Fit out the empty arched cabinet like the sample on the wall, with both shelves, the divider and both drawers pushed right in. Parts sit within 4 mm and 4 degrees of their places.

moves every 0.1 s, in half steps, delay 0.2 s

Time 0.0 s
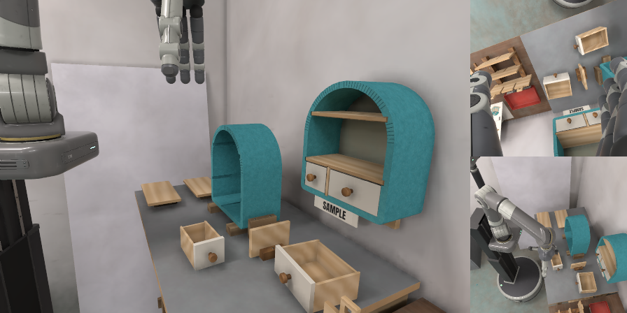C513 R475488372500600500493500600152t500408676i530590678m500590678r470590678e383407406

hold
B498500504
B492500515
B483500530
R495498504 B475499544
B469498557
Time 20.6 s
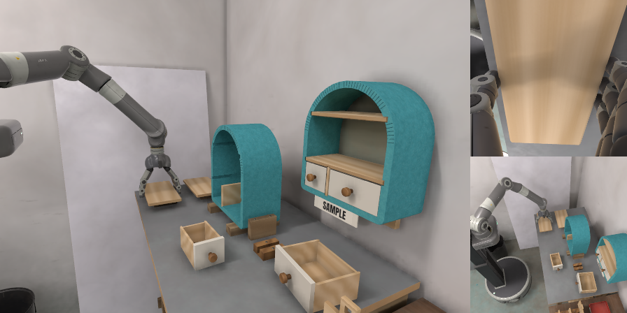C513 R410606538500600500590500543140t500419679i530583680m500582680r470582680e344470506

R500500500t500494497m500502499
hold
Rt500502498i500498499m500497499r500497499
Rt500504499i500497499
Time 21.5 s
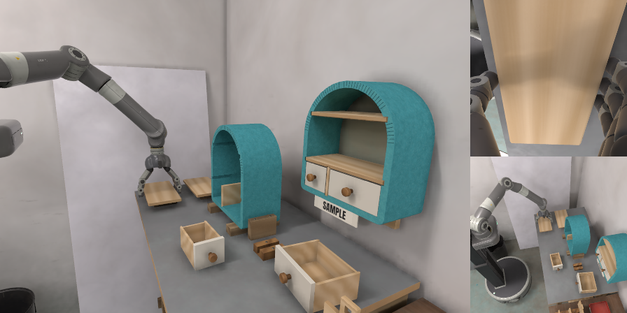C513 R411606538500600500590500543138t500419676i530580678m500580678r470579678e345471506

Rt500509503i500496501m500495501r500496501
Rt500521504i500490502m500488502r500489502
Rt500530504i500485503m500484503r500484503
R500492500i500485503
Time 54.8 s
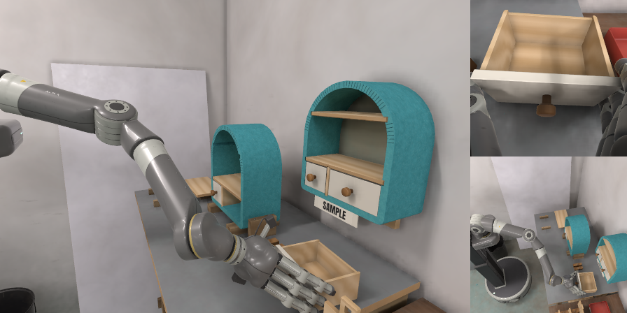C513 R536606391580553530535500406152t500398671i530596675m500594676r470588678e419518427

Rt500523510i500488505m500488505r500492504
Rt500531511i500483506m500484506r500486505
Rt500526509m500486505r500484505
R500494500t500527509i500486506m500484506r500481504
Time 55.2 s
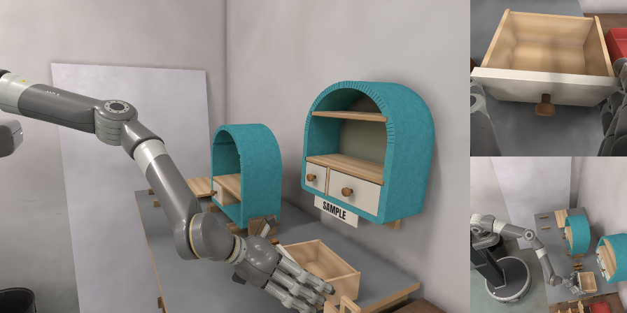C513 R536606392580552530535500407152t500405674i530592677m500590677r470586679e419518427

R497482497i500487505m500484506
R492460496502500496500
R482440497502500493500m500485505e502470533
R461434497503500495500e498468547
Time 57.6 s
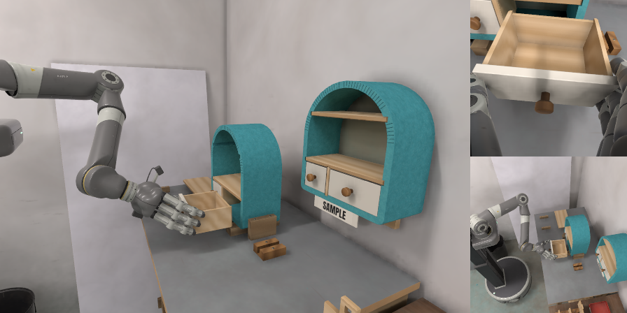C513 R461592453579548538543500410152t500404674i530589678m500588678r470584679e381491494

Rt500526509i500490504m500487505r500480505
hold
hold
hold
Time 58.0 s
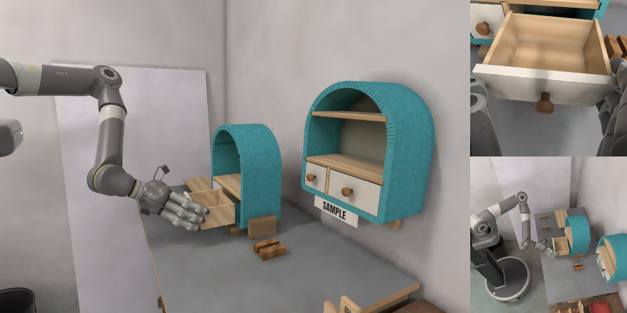C513 R462592456579548538544500410152t500404674i530589678m500589678r470584679e380489494

R508498501500496500500
R517498501498492501500
R522498505498492501500
R522496507
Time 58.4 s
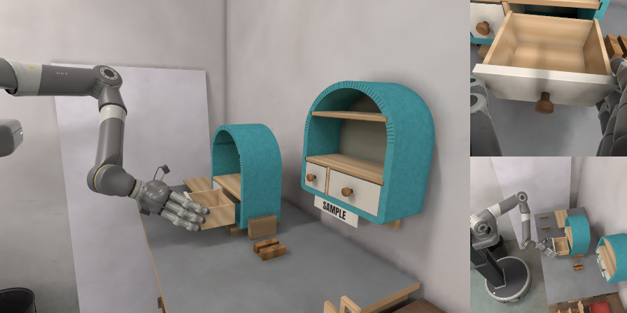C513 R463592457578549540546500411152t500404674i530590678m500589679r470584679e381489493

R522498510500498500500
R526500512
R533500514
R538500520r500479505
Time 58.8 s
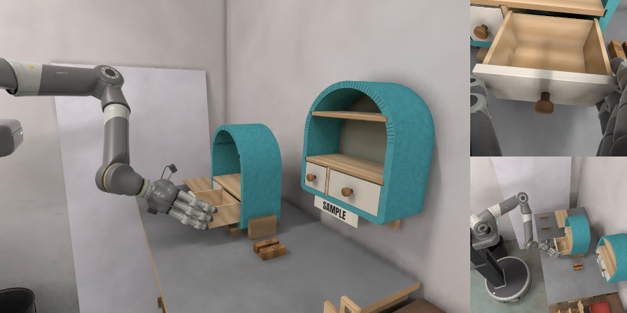C513 R468592458576550542548499413152t500404674i530590678m500589679r470584679e383488492

R539500522
R541500520e509500492
R541500520e509502492
R540500519e511500491
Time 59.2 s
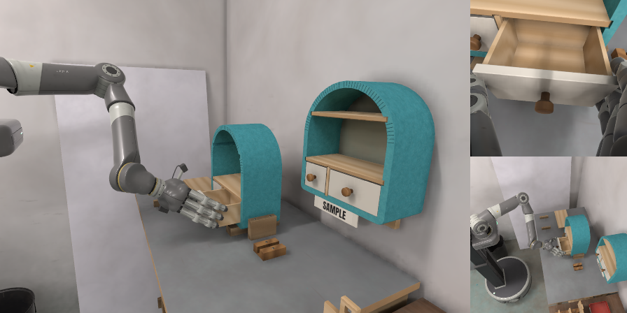C513 R476593463576550542548500413152t500404674i530590678m500589679r470584679e386487490

R533500517
R523500512t500525509r500478505
R511498507
hold
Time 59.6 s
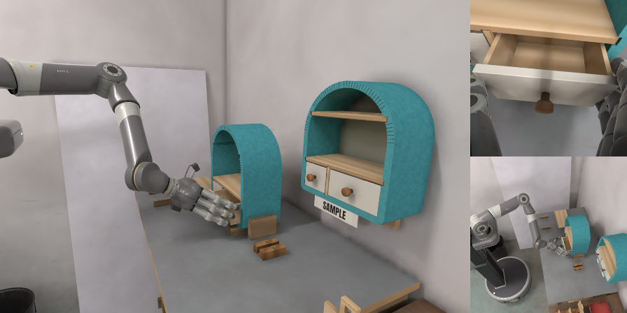C513 R485593467576550542549499413152t500404674i530590678m500589679r470584679e388487488

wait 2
R500498500
Rt500512505i500495502m500493502r500489503
Rt500501500i500500501m500500501r500500501
Rt500499499i500501500m500502499r500502500
Rt500498499i500502499m500503499r500503500
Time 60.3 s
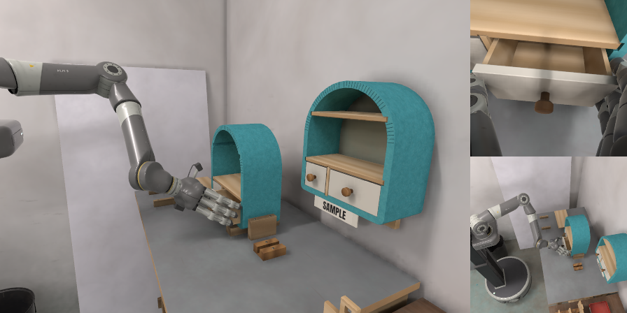C513 R486593467576550542548499412152t500402673i530590678m500590678r470584679e388487488

Rt500497498i500503498m500503498r500503499
Rt500494496i500508495m500508495r500511495
Ri500508495m500508494r500512494
Rt500498499m500506497
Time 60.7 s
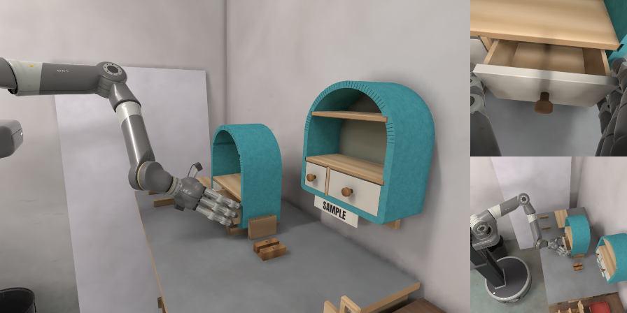C513 R486593467576550542548499413152t500399671i530594676m500594676r470589678e388487488

Rr500505497
Rm500501500
Rr500502499
hold
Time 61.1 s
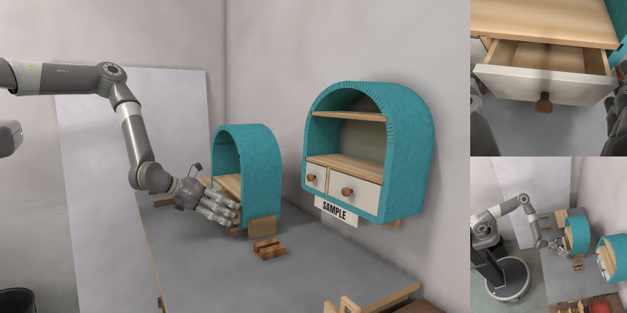C513 R485593467576550542548499413152t500397670i530600672m500600673r470599673e388487488

R495500497498500501500t500501500
R484496493494502502500
R467490486487504503500
R449486480479506502500
R449482467473508502500
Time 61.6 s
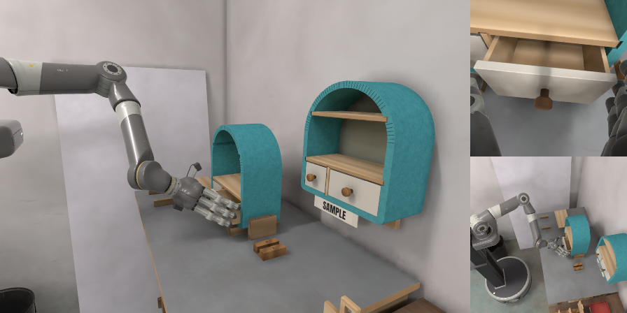C513 R483593466576552539548497412152t500398670i530600672m500600673r470600673e385484490

R467480452470508502500
R492480441469506500500
R515482435472504498500
R528482434475504498500
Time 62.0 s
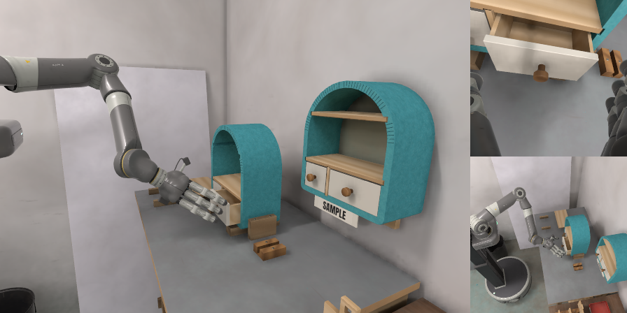C513 R474589457577559524543480412152t500398670i530600672m500600673r470600673e377478495

R535482436476504497500
R539486454482502497500
R544494487489502499500
R547496512
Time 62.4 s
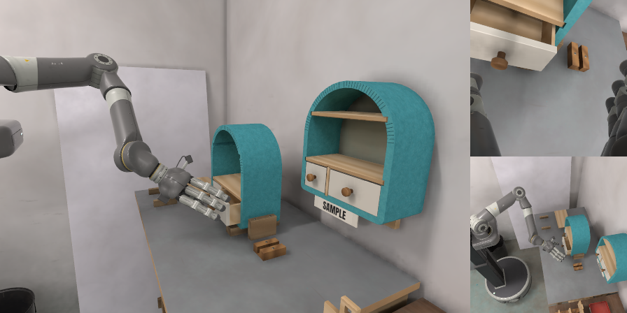C513 R480585443578561511541463417152t500398670i530600672m500600673r470600673e379480494

R547498521
R544500521
R537500519
R529500515t500500501
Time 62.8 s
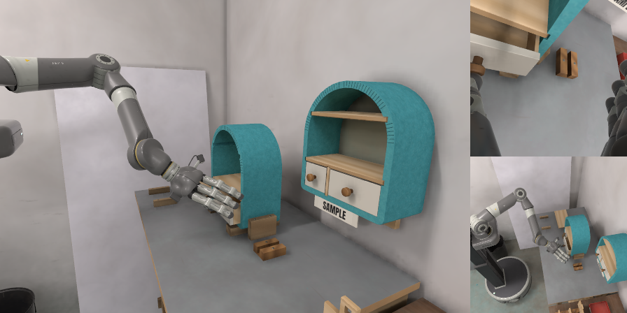C513 R491585445578561509541460418152t500398670i530600672m500600673r470600673e382479491

R520498512
R511500507
R504500505
R501500502t500501500
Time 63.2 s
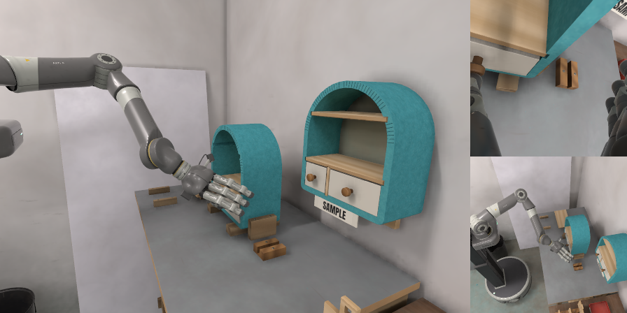C513 R496584447578561509540460418152t500397670i530600672m500600673r470600673e384479490

hold
Rt500501500
R495500497t500512506i500492505m500490505r500491505
R484500493i500489506m500486506r500487506
R465496483t500511505i500488505r500488505
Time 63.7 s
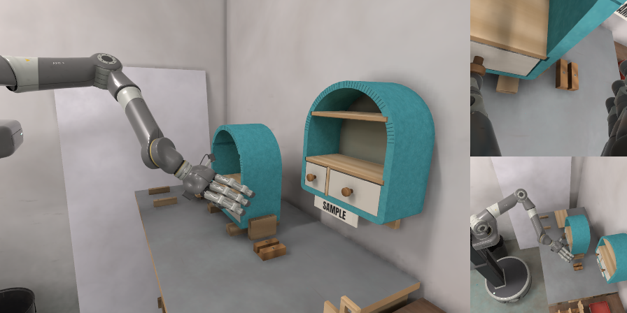C513 R496585448578561509541460418152t500399671i530599673m500599674r470599673e383479491

R443490473t500507502i500489502m500490502r500490502e481490511
R431484480495498504500t500505500i500488500m500488500r500487500e473470512
R427478504492498512500t500503500i500488500m500489500r500488500e462442511
R436474530488498520500t500506500i500488500m500490500r500489500e457416505
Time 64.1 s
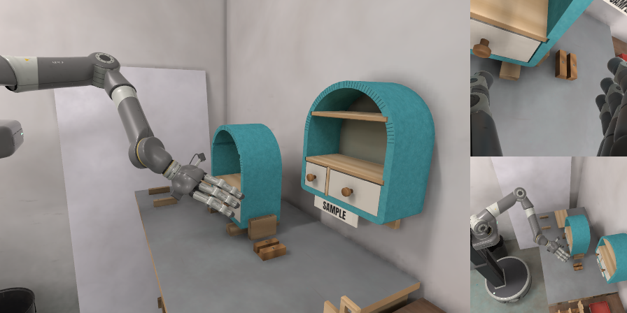C513 R485583443578562508541459418147t500412676i530583678m500582679r470582678e379476493

R449476548485496526500t500511500i500488500m500489500r500488500
R460478558484496527500t500511500i500488500m500489500r500488500
R462478561485498529500t500510500i500488500m500489500r500489500
R462476561484498527500t500509500i500488500m500489500r500488500
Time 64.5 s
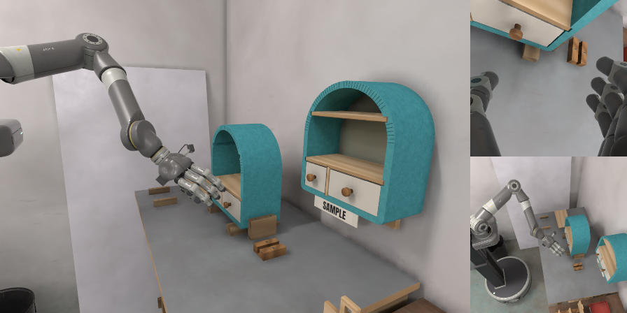C513 R472578452566575503550459424123t500421676i530568678m500568678r470567678e370457493

R463476558484496527500t500509500i500488500m500489500r500488500
R465476558484494524500t500510499i500488500m500489500r500488500
R474474556484492519500t500510499i500488500m500489500r500488500
R474476559483490514500t500511500i500488501m500489500r500488500e543440403
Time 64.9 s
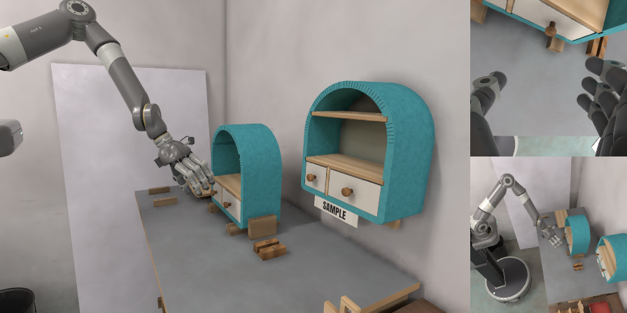C513 R463574465551586495559461430100t500431676i530553678m500555678r470553678e371434477

R468478561481488511500t500511500i500488500m500488500r500488500e523466441
R461484565479486510500t500512500i500488500m500488500r500488500e505486478
R462486566477482504500t500511500i500488500m500488500r500488500
R462490566477478498500t500511500i500494500m500488500r500495500
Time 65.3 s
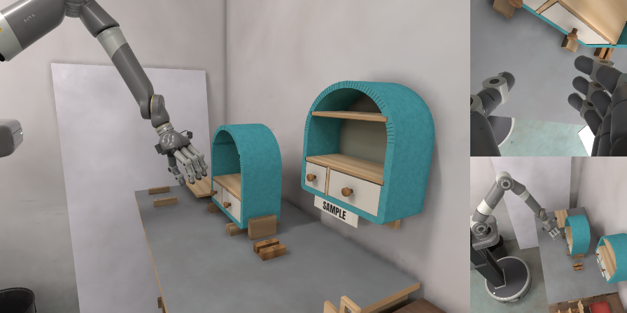C513 R456570478545588487568457441074t500444676i530539678m500541679r470539678e375426465

R461494565477474491500t500512500i500495500m500494500r500494500
R461498565476470484500t500512500i500496500m500495500r500496500
R459500566475466479500t500512500e431526567
R459504566475460474500t500512500e422532569
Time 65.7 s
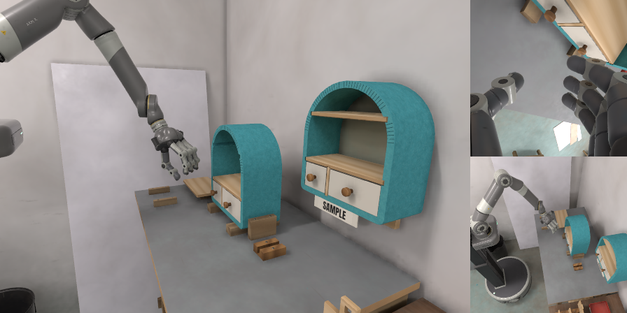C513 R448568492553583481575444465051t500457676i530531678m500531679r470530678e365428475

R461508562476456468500t500504499i500497499m500497499r500497499e409544575
R462510561477456467500t500511497i500493498m500493498r500493498e403554574
R462514564480458470500t500503500i500499500m500499500r500499500
R465518564485460473500t500509498i500497499m500497499r500497499
